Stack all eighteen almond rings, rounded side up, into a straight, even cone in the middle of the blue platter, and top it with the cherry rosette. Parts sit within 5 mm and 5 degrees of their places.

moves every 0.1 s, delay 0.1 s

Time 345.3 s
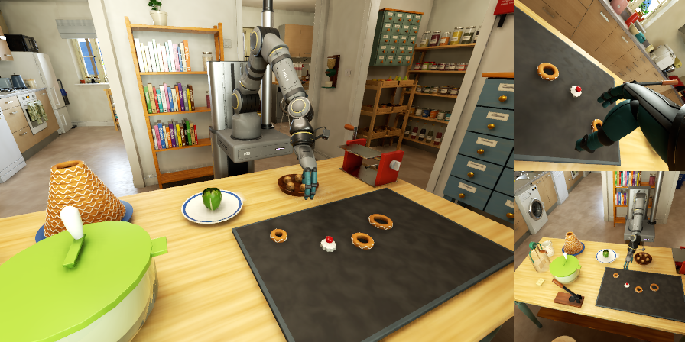C524 R535576388500600501500501400072t513497604i518581605m503582605e507481471

R562516498499490499500e521523485
R562516497500490499500e520526485
R562516497500489499500
R561516497500490499500
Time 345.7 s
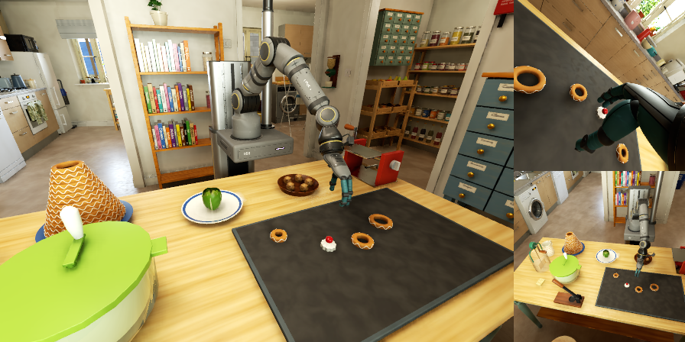C524 R558582388500600500513500401072t513497604i518581605m503582605e515489466

R559516498500490499500
R554517498499491499500
R545516498499492500500
R532514499499494500500
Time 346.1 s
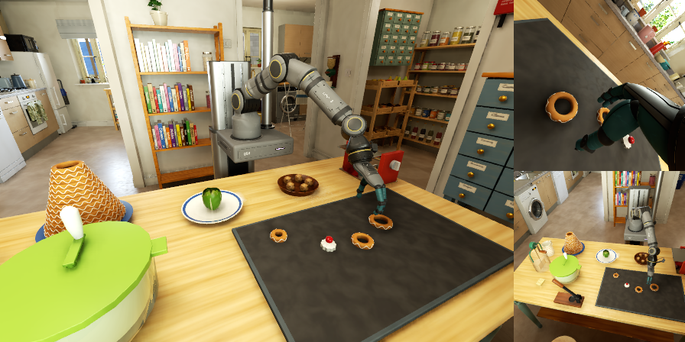C524 R580588388500600501525501403072t513497604i518581605m503582605e523502461

R519510499
R509506499
hold
hold
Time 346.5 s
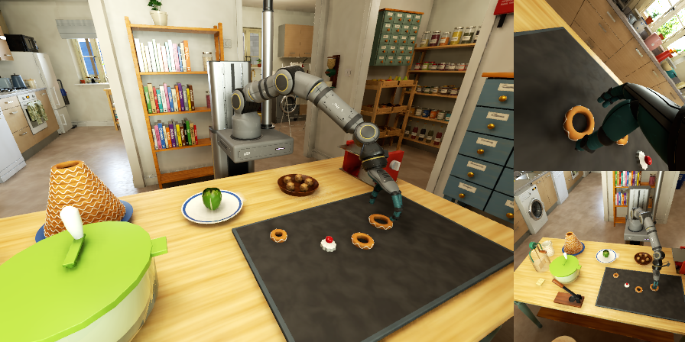C524 R589592387500600500530500404072t513497604i518581605m503582605e527511460

hold
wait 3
R498499500
hold
hold
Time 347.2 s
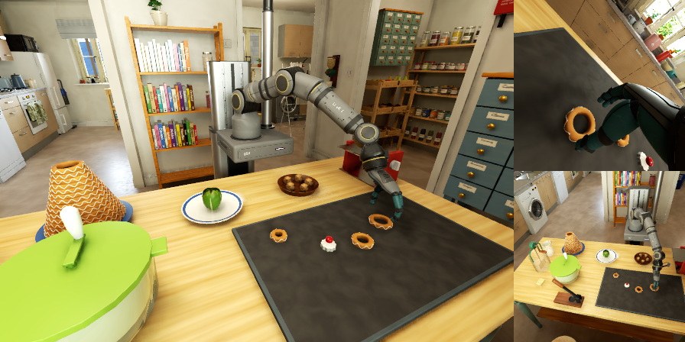C524 R589593387500600500530500405072t513497604i518581605m503582605e527511460

hold
R500509500500499500500
R500518500
R499522500
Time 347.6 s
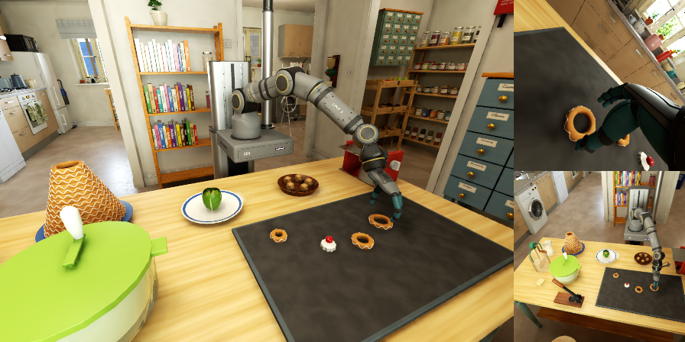C524 R589594387500600500530500405072t513497604i518581605m503582605e527511460

R499519500
R499514500
R500510500
R499507500
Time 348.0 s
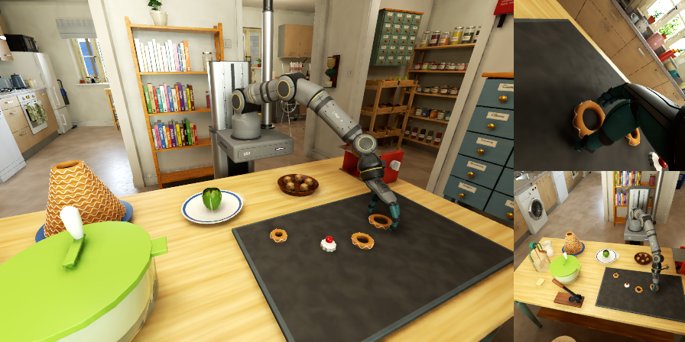C524 R589601387500600500531500405072t513497604i518581605m503582605e529515459

R499504500
R499502500
hold
hold
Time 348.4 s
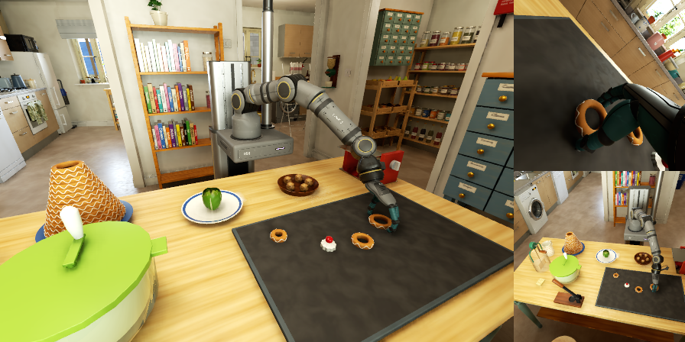C524 R589602387500600500531499405072t513497604i518581605m503582605e529516459

Rt500504500i500496500m500497500
Rt500506500i500494500m500494500
Rt500506500i500494500
Rt500506500i500494500
Rt500506500i500494500m500494500
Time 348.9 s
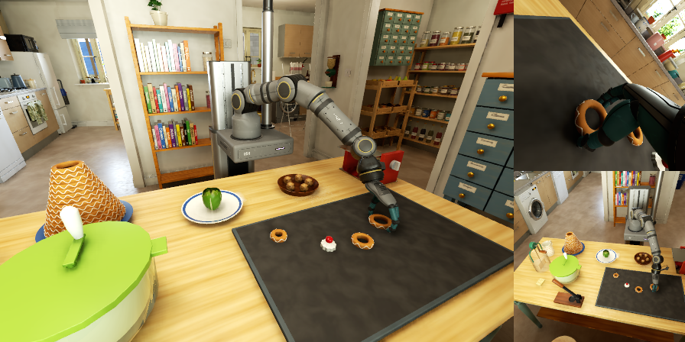C524 R589602387500600499531499405063t513501604i518576605m503579605e529517459

Rt500501500i500499500
Rm500495500
Rm500495500
Rm500495500
hold
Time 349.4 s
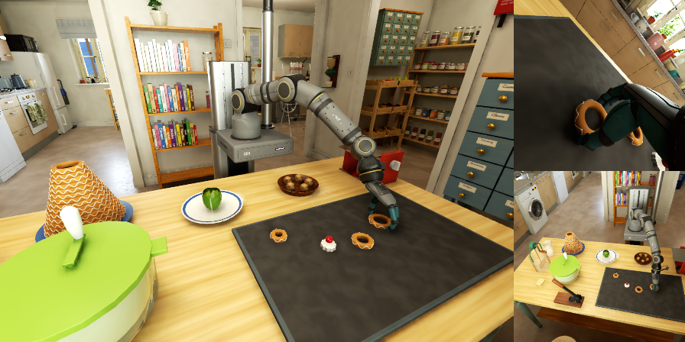C524 R589602387500600500531500405059t513502604i518574605m504574604e529517459

Rt500508501i500495501m500499501
Rt500515500i500491500m500497500
Rt501520499i499488500m500495500
hold
Rm500494500
Ri500488500
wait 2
R499496500
R498490500
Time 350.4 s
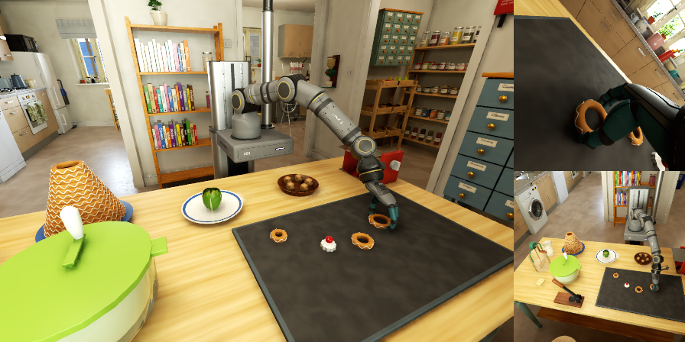C524 R589602387500600499531499405056t513505605i518573606m503573605e529516459

R494482500
R489477500501502500500
R478475500501504500500
R466477501500506500500
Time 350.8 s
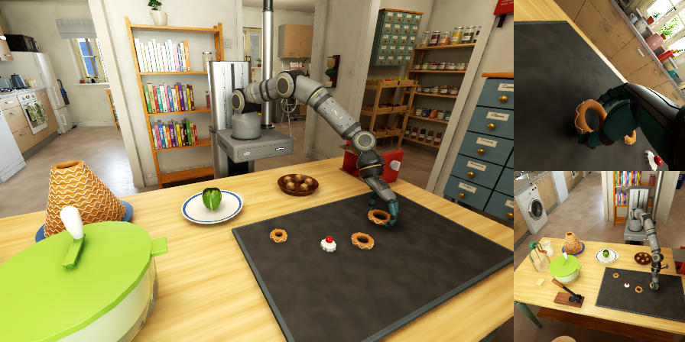C524 R587597387500600500530500405056t513505605i518573606m503573605e528512460

R453479501500507500500
R445480502500509500500
R439481502501510501500
R436481502501510501500e475466511
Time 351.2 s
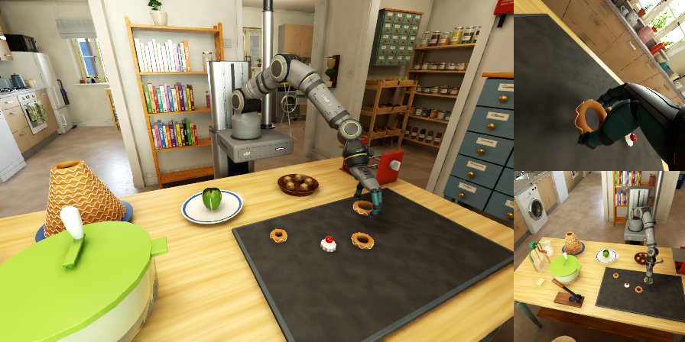C524 R573589388501600500522500402056t513505605i518573606m503573605e522499463

R435481502501510501500e474469511
R434481501500511500500e474472512
R435482502500511500500
R435483502500511501500
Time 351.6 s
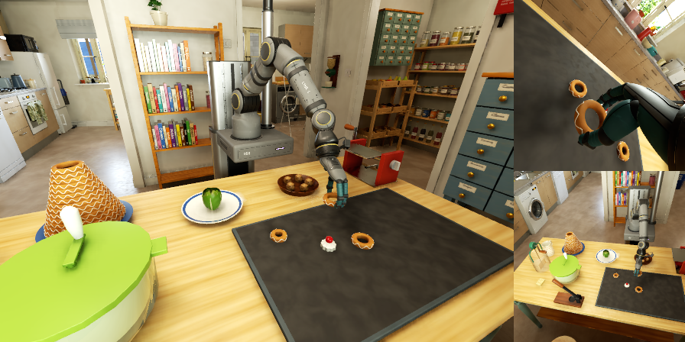C524 R553583388500600500511500401056t513505605i518573606m503573605e514487467

R436483502501510501500
R435483502501510501500
R435483502501510500500
R435483502500511500500
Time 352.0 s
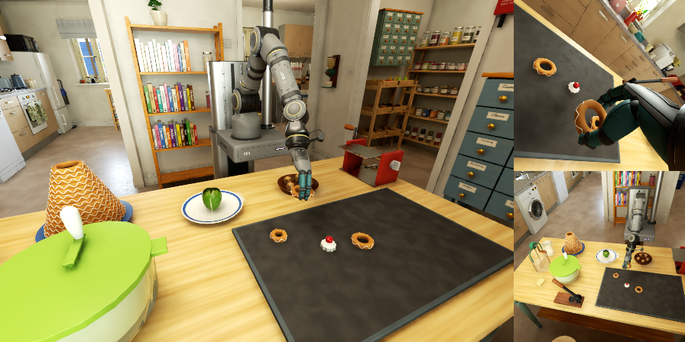C524 R530577389500600500498500400056t513505605i518573606m503573605e505480472

R435484502500511500500
R436484502500511500500
R435485502501511500500
R435485501501510501500
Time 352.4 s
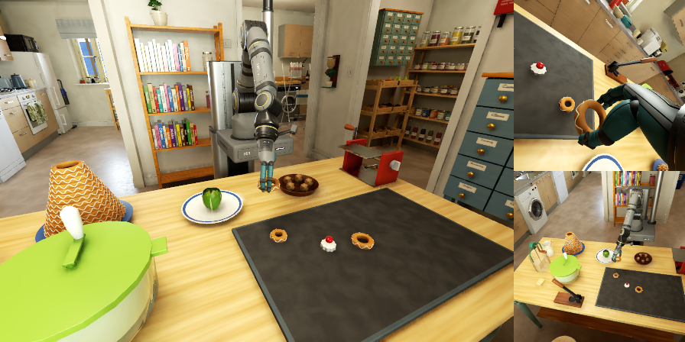C524 R503571389501600500483500401056t513505605i518573606m503573605e495475476

R435486501501510501500
R436485501500510500500
R435486502500511500500
R435486502500511500500
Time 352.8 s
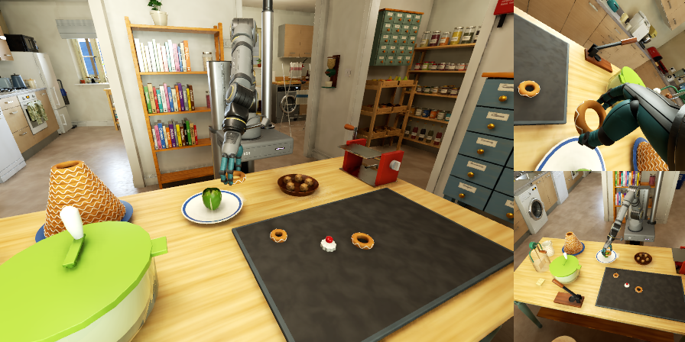C524 R480565389500600501470501404056t513505605i518573606m503573605e487473479

R435487502500511501500
R435487501500511501500
R435487501500510500500
R435487502500510500500
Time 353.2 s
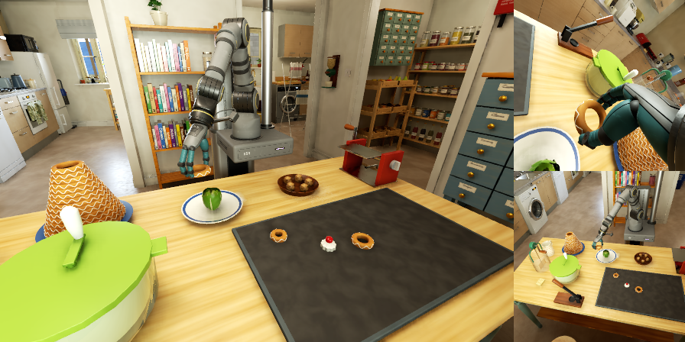C524 R456560390500600500458500409056t513505605i518573606m503573605e480473480

R434488502500511500500
R435489502500511501500
R435489502500511501500e475510494
R435489502500510500500
